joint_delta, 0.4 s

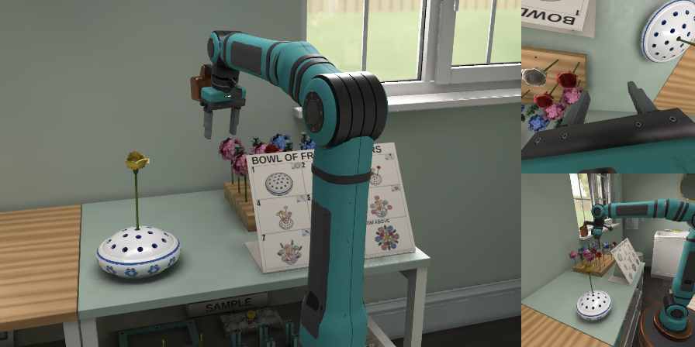R joints -24 -9 97 3 81 -14, 572 229 1073, 14 12 -98, -60 80 1, 68. Base. Camera -901 122 1423, 95 0 -30, 0 -100 -1

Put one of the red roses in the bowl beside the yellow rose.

R617528505547478215500 B500500500
